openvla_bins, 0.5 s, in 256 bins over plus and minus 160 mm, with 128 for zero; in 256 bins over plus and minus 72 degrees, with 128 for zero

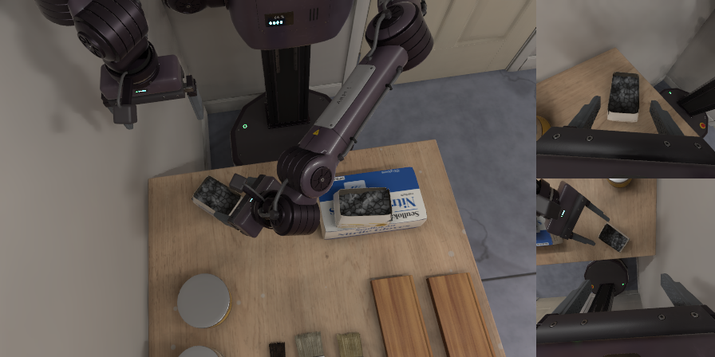R -176 -105 687, 6 39 92, -99 14 1, 110. L -73 43 842, -56 -8 82, 55 -78 29, 78. Camera 1766, -7 -39 -92

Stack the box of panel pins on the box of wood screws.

128 128 128 128 128 128 255 128 131 133 128 129 128 255
